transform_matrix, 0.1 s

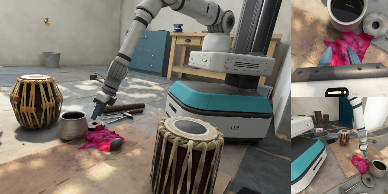R 677 206 144, 36 -9 -93, -31 -95 -3, 42. Camera 587 908 433, -16 -95 -26, -98 14 10
matrix: 0.877 -0.312 0.365 0.677 -0.299 -0.950 -0.094 0.206 0.376 -0.027 -0.926 0.144; gripper: 0.042

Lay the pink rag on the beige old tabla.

matrix: 0.902 -0.235 0.361 0.643 -0.221 -0.972 -0.081 0.229 0.370 -0.007 -0.929 0.120
